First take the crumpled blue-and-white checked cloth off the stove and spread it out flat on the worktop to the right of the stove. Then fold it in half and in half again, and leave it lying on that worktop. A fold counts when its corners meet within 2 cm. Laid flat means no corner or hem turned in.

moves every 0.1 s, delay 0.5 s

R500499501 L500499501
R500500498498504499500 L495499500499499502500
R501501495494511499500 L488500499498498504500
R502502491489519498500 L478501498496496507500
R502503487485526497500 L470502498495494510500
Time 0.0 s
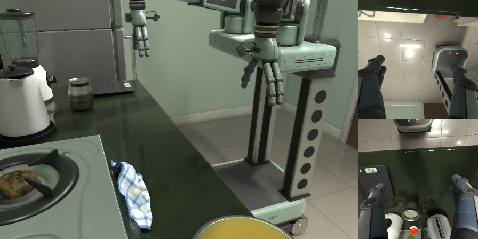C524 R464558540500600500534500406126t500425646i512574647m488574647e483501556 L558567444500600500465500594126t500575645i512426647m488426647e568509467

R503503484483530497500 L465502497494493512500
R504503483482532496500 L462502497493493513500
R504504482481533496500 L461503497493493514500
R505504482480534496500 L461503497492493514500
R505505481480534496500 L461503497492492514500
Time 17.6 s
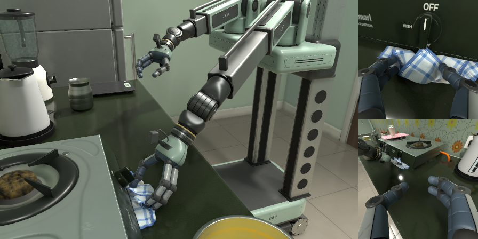C524 R476571501465538414407500537039t500471646i512528646m488528646e514542571 L482612390443569456446509583082t500550645i512451647m488451646e530562438

hold
hold
hold
Lt500501501
Lt500495501i500505500m500505500
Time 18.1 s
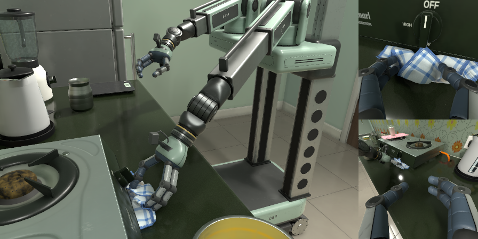C524 R476571501465537414407500537039t500471646i512528646m488528646e514542571 L482612390443569456446508583081t500550645i512451647m488451646e530563438

L500499501499501499500t500495500
Li500505500m500505500
L500500501498501499500i500505500m500505500
Lt500498500i500505500m500505500
L500500501499501499500t500498500i500505500m500505500
L500500501499501499500t500495500i500505500m500505500
L500500500499502498500i500505500m500505500
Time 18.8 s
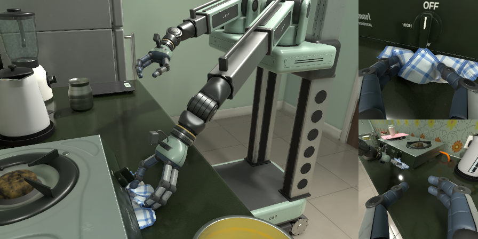C524 R476571501465538414407500537039t500471646i512528646m488528646e514542571 L482612391443569456446509584074t500546646i512455647m488455646e530562438

Lt500495500i500505500m500505500
L500500500498502498500t500495500i500505500m500505500
Lt500495500i500505500m500505500
L500501501498502499500t500495500i500505500m500505500
L500501501498502498500t500495500i500505500m500505500
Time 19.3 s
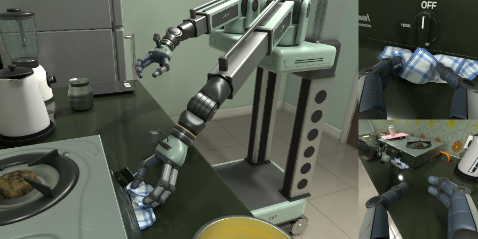C524 R476571501465538414407500537039t500471646i512528646m488528646e514542571 L482612391443569456447511584064t500543645i512462647m488462646e530563438

L501501501498502498500t500495500i500505500m500505500
L501501500498502498500t500495500i500505500m500505500
L500501500497502498500t500495500i500505500m500505500
L500501500497503498500t500495500i500505500m500505500
L500501500497503498500t500495500i500505500m500505500
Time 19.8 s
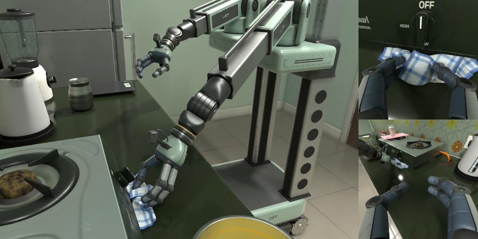C524 R476571501465538414407500537039t500471646i512528646m488528646e514542571 L482612391443569456450513585051t500537645i512468647m488468647e530563438

L500501501498503498500t500496500i500505500m500505500
L501501500498502498500t500496500i500505500m500505500
Lt500496500i500505500m500505500
L501500500t500496500i500505500m500505500
Lt500496501i500505500m500505500
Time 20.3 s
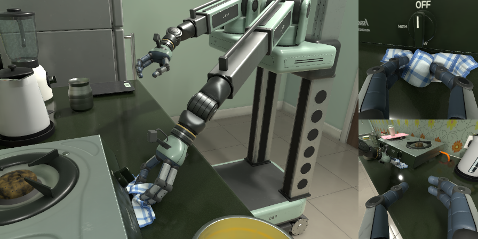C524 R476571501465537414407500537039t500471646i512528646m488528646e514542571 L482612391443569455453517586038t500530645i512475647m488475647e530563438

Lt500496501i500505500m500505500
Lt500496501i500505500m500505500
L500499500t500495500i500505500m500506500
Lt500494500i500505500m500506500
L500499501t500494500i500505500m500506500
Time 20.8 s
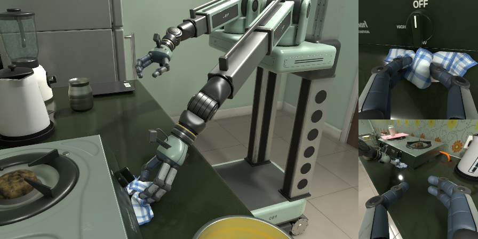C524 R476571501465538414407500537039t500471646i512528646m488528646e514542571 L483612391443569455454519587026t500524645i512482647m488481647e530562438

L500499501t500494500i500506500m500507500
Lt500494500i500506500m500507499
Lt500493499i500506499m500508498
Lt500492499i500507499m500509498
Lt500497499i500507499m500504499
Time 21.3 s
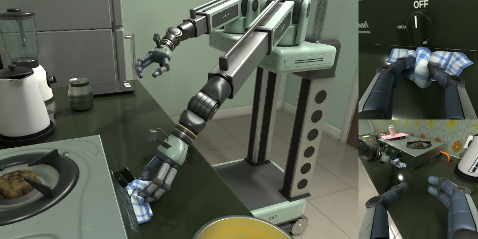C524 R476571501465538414407500537039t500471646i512528646m488528646e514542571 L483612391443569455454519587013t500518646i512489647m488486648e530562438

Li500507499
Lt500492497i500505498m500508497
Lt500483493i500510494m500514494
Lt500476488i500515491m500519491
Lt500474487i500518490m500521490
Li500517491
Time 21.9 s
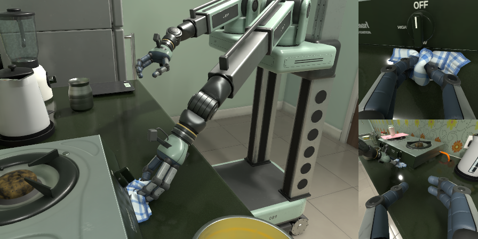C524 R476571501465538414407500537039t500471646i512528646m488528646e514542571 L483611391444569455454519587007t500515647i512494648m488489648e530562439

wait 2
L507497505
L514493510
L521489515
L524486517
L523482519
L520479521
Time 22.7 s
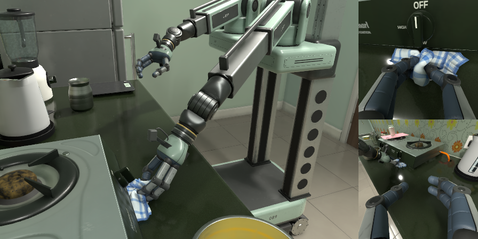C524 R476571501465538414407500537039t500471646i512528646m488528646e514542571 L483611391444569455454519587004t500513646i512495647m488490648e530562439

L513473522
L507468524
L500461526
L496456529
L493451531
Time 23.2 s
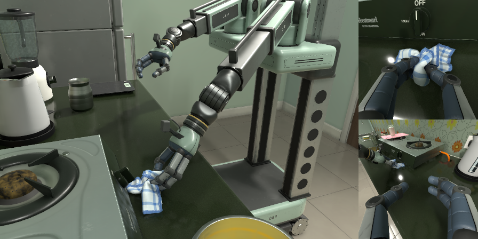C524 R476571501465538414407500537039t500471646i512528646m488528646e514542571 L492606397443569455454519587003t500513646i512495647m488492647e539557445

L492450532
L489450533
L487452535
L484454537500501501500
L482457538
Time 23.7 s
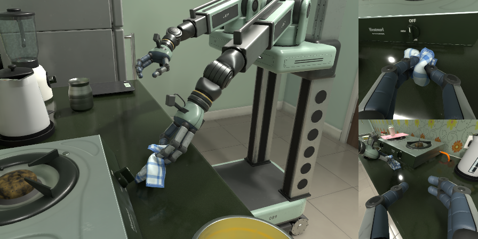C524 R476571501465538414407500537039t500471646i512528646m488528646e514542571 L492592407444569455454519587003t500513646i512495647m488492647e540545456

L479460540501502502500
L477463541501503503500
L474466543501503504500
L472468543501503504500
L471470544501503504500
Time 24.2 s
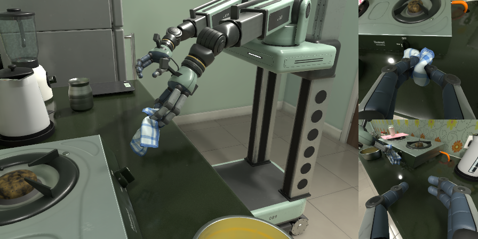C524 R476571501465538414407500537039t500471646i512528646m488528646e514542571 L488574421443569455455519587003t500513646i512495647m488492647e538529468

L470472544501504504500
L471473542
L473475539501503503500
L477478533501503503500
L483483526
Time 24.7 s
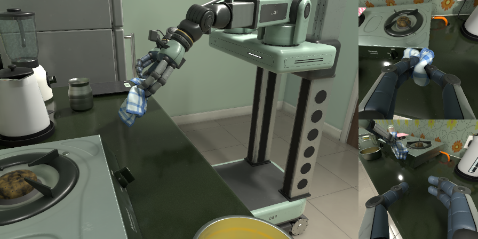C524 R476571501465538414407500537039t500471646i512528646m488528646e514542571 L478560437439567458457516589003t500513646i512495647m488492647e532520481

L489489517
L494494509500501501500
hold
hold
hold
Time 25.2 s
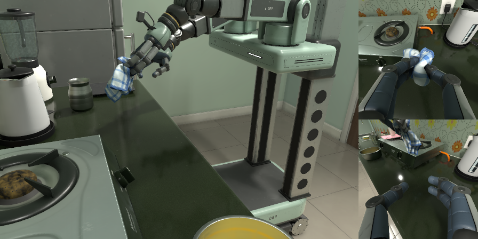C524 R476571501465538414407500537039t500471646i512528646m488528646e514542571 L468551452434565462460513591003t500513646i512495647m488492647e527513491

hold
hold
hold
hold
R502498498497501502500t500501500i500499500m500499500 L500496502501499498500
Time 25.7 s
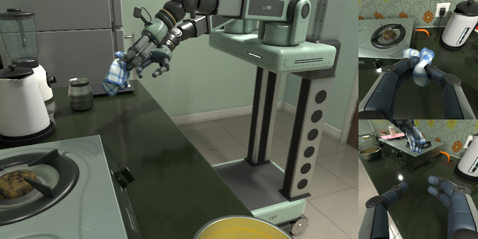C524 R476571501465538414407500537039t500471646i512528646m488528646e514542571 L466550454434564462461513591003t500513646i512495647m488492647e526513493

R503498496494503504500 L501493503503498495500
R505498494491505506500 L501489505505497492500
R505497493489506507500 L501487505506497490500
R506498492489506507500 L501486506507497489500
R505498493489506507500 L501487505507497490500
R505498493489506507500 L501486506507497490500
R505498493488507507500 L500486506507497489500
R504498493488507507500 L500485507508496488500
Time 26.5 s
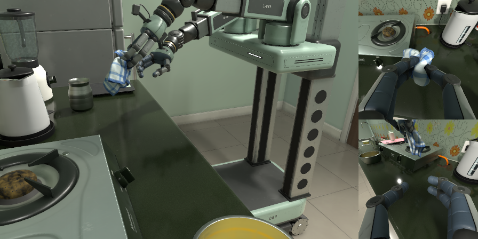C524 R477570499460529413409498541038t500472646i512527646m488527646e517546570 L467548455439570463459512591003t500513646i512495647m488492647e523508493

R502498495490506506500 L500485506508496488500
L501485506508496489500
L501489505505497492500
L500493503503499495500
L500497502
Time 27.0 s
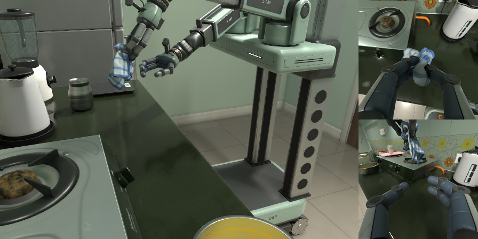C524 R479569495452511413412497548038t500472646i512527646m488527646e523553567 L467543458452582468457509590003t500513646i512495647m488492647e516498491

hold
hold
hold
L500499501500499500500
R499498500498499501500 L500498501502495499500
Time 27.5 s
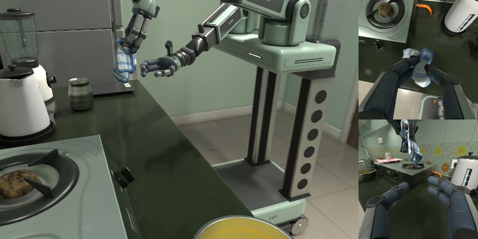C524 R479569495449505414414496551038t500472646i512527646m488527646e524556566 L468539459462588473455508589003t500513646i512495647m488492647e511492490

R498497499496498502500 L500496502503491497500
R497496498494496502500 L500494502505487495500
R497495497493495502500 L499493502505485494500
R496494497493495502500 L499493502506483494500
R497494497493495502500 L500492502506483494500
R496494497493495502500 L500492503507482493500
R497495497493494503500 L500492503507482493500
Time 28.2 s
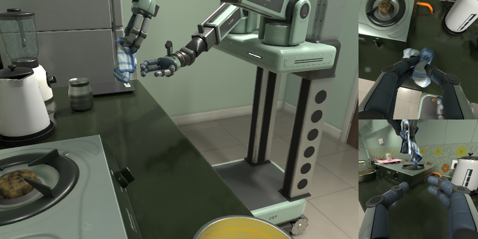C524 R479568495449502414414496550038t500472646i512527646m488527646e523557566 L468539459465589472450507586003t500513646i512495647m488492647e509490490

R496495497493494503500 L500493503507482493500
R497495496492494502500 L500493502506482493500
R497495496492495502500 L500492502506482494500
R497495497492495502500 L500492502506482494500
R496495497493495502500 L500492502507482494500t500476488
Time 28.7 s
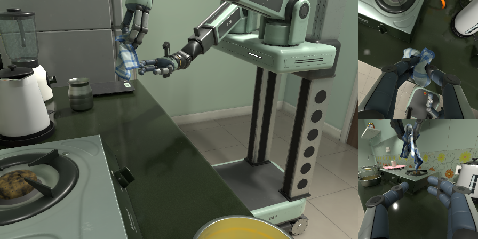C524 R478566493455493411411498545038t500472646i512527646m488527646e519561566 L468537460479594474432505573003t500513646i512495647m488492647e500485489

R496495497493494502500 L500493502507483493500
R497495497494495502500 L500493502506484494500
R497496498494496502500 L500494502505486495500
R498497499496497502500 L500495501503490496500
L500497501
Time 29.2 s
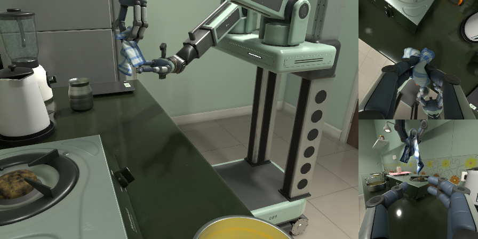C524 R477564492463482409408500538038t500472646i512527646m488527646e514565564 L469534461493597479417506555002t500513646i512495647m488492647e492481486

hold
hold
hold
hold
hold
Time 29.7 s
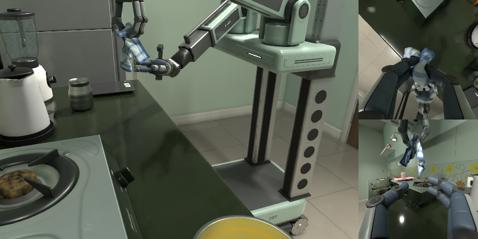C524 R476563490469474409405500533038t500472646i512527646m488527646e510568563 L469532462504599485408509539002t500513646i512495647m488492647e487479483

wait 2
R496497491498501500500
R491496481496501501500
R487495471494501502500
R485495467493501502500
R486494468493501502500
R488493471
R489492475497501501500
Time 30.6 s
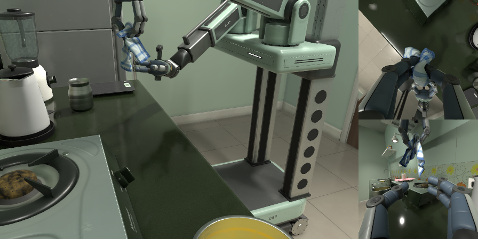C524 R475562488469472409405500533038t500472646i512527646m488527646e509568561 L469532462505599486408510538002t500513646i512495647m488492647e486479483

R491492477
R492492479
R493491481
R495493487
hold
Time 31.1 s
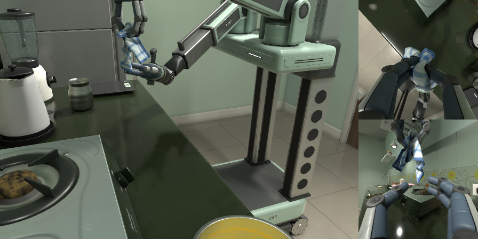C524 R469560476468465412406500534038t500472646i512527646m488527646e503571548 L469532462505599486408510538002t500513646i512495647m488492647e486479483

hold
R500499500
hold
hold
Rt500505500i500496500m500496500
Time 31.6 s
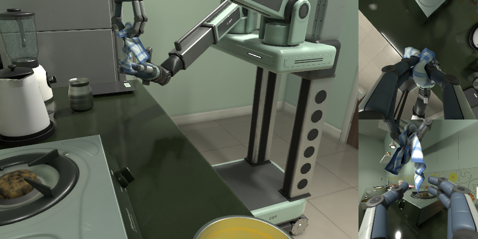C524 R466558469468464412406500534038t500472646i512527646m488527646e500570541 L469532462505599486408510538002t500513646i512495647m488492647e486479483

hold
Rt500505500i500496500m500496500
Rt500505500i500496500m500496500
Rt500505500i500496500m500496500
Rt500505500i500496500m500496500
Rt500505500i500496500m500496500
Rt500505500i500496500m500496500
Rt500505500i500496500m500496500
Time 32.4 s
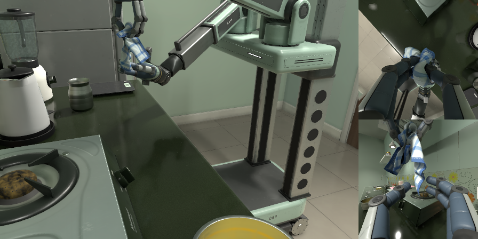C524 R466558469468464412406500534029t500477646i512523646m488523646e500570541 L469532462505599486408510538002t500513646i512495647m488492647e486479483

Rt500505500i500496500m500496500
Rt500505500i500496500m500496500
Rt500505500i500496500m500496500
Rt500505500i500501500m500501500
Rt500505500
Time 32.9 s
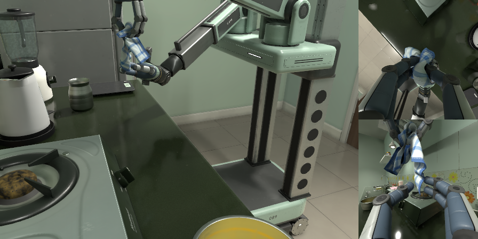C524 R466558469468464412406500534016t500485646i512517646m488517646e500570541 L469532462505599486408510538002t500513646i512495647m488492647e486479483

Rt500503498i500497499m500497499
Rt500507496i500492498m500492498
Rt500511493i500487496m500487496
Rt500511494
Ri500492497m500492497
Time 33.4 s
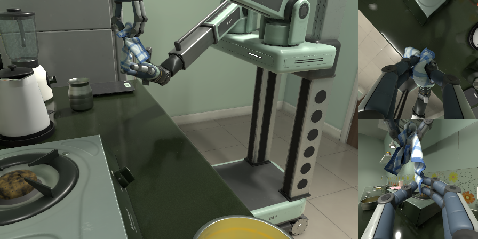C524 R466558469468464412406500534005t500492646i512514646m488514646e500570541 L469532462505599486408510538002t500513646i512495647m488492647e486479483

hold
hold
hold
hold
hold
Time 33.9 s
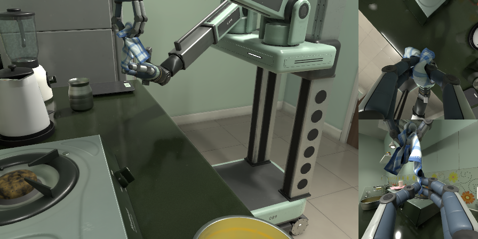C524 R466558469468464412406500534000t500498642i512508645m488508645e500570541 L469532462505599486408510538002t500513646i512495647m488492647e486479483

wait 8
Lt500480490i500513493m500515493
Lt500494496i500499498m500501497
Lt500510499i500483500m500486499
Lt500516499i500478500m500481499
Lt500519500i500477500m500480500
Lt500512500i500487500m500488500
Lt500504500i500495500m500496500
hold
R500497502502500499500 L500499500500501501500
R501495505506500498500 L500499500500502502500t500499500i500501500
R502491509512500496500 L500499499500503502500
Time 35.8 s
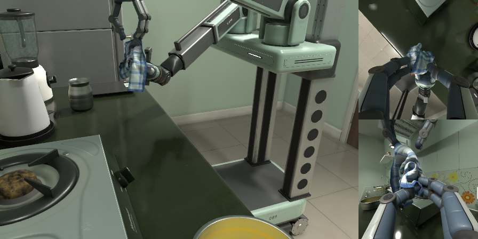C524 R466558469468464412406500534000t500498642i512508645m488508645e500570541 L469532462505599486408510538041t500530645i512472646m488472646e486479483

R502487512518500494500 L500498498500504503500
R503484515522499492500 L500498496500505504500
R503483518526499491500 L500499496499506504500
R502483519526500490500 L500499495499506504500
R500483518525501491500 L500499495499506504500
